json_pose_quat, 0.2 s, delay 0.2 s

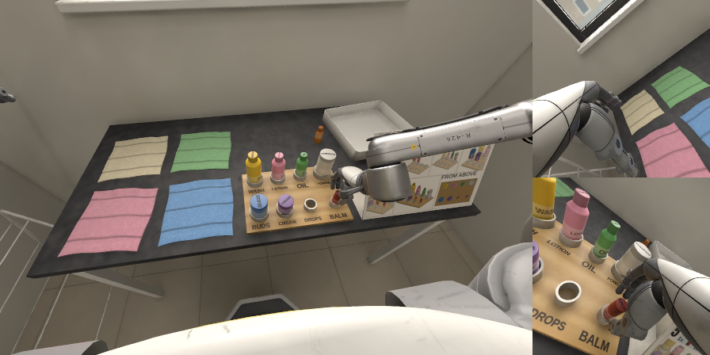R 450 -299 82, -1 0 -100, 100 -6 -1, 46, tips 13 19 134, 26 81 135, 7 81 135, -11 43 69. L 498 455 427, 0 0 -100, -100 0 0, 104, tips 9 10 133, 25 -112 135, 7 -113 135, -11 -113 131. Base. Head -8 52. Camera 128 -10 632, 61 -9 -79, -14 -99 0
{"right": {"position": [0.450, -0.299, 0.082], "rotation": [0.003, -0.727, -0.686, 0.001], "gripper": 0.046, "thumb": [0.013, 0.019, 0.134], "index": [0.026, 0.081, 0.135], "middle": [0.007, 0.081, 0.135], "ring": [-0.011, 0.043, 0.069]}, "left": {"position": [0.498, 0.455, 0.427], "rotation": [0.001, 0.707, -0.707, 0.000], "gripper": 0.104, "thumb": [0.009, 0.010, 0.133], "index": [0.025, -0.112, 0.135], "middle": [0.007, -0.113, 0.135], "ring": [-0.011, -0.113, 0.131]}, "base": [0.000, 0.000, 0.000], "head": [-0.138, 0.908]}

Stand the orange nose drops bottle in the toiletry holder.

{"right": {"position": [0.451, -0.300, 0.091], "rotation": [0.001, -0.726, -0.688, 0.000], "gripper": 0.045, "thumb": [0.013, 0.020, 0.134], "middle": [0.007, 0.082, 0.135], "ring": [-0.011, 0.043, 0.071]}}
